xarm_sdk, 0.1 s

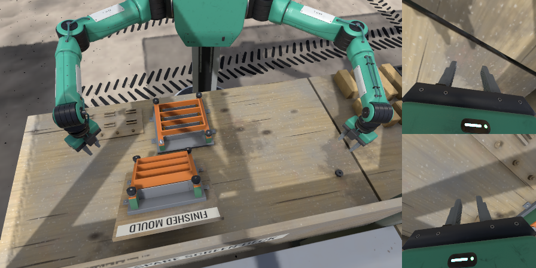R 720 -456 117, 0 0 -100, -83 56 0, 31. L 666 576 62, 0 0 -100, 88 47 0, 52. Base. Camera 1188 -58 953, -54 2 -84, 1 100 1
right.set_servo_cartesian([719.8, -456.3, 117.3, -179.9, 0.3, -124.4])
right.set_gripper_position(239)
left.set_servo_cartesian([666.0, 575.7, 61.9, 180.0, -0.1, 118.2])
left.set_gripper_position(401)
base.move(0.0, 0.0, 0.0)

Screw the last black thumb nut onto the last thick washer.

right.set_servo_cartesian([718.4, -455.0, 118.9, -179.9, 0.3, -124.4])
left.set_servo_cartesian([664.7, 576.8, 62.1, 179.9, 0.0, 118.2])
base.move(13.9, -5.7, 0.1)
